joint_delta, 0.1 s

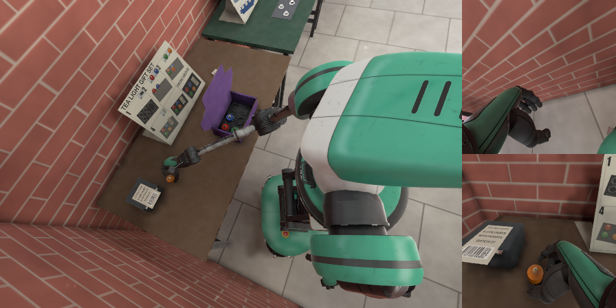R joints 34 12 -33 66 3 -43 79, 658 -96 846, 32 48 -82, 84 -54 1, 33, tips 15 14 124, 15 80 125, 6 44 74, -10 41 66, -22 39 60. L joints -38 9 -14 58 -56 -46 156, -69 332 502, -2 -1 -100, -1 -100 1, 46, tips 15 -16 125, 21 -77 125, 4 -77 125, -12 -78 122, -27 -79 109. Torso joints 335. Base. Camera 221 174 1784, 14 -37 -92, -99 -2 -14

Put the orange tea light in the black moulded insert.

R505490496473490519508501t500500500i500500500m500500500r500500499l500500500 L500500500500500500500501t500500500i500500500m500500500r500500500 B500500500
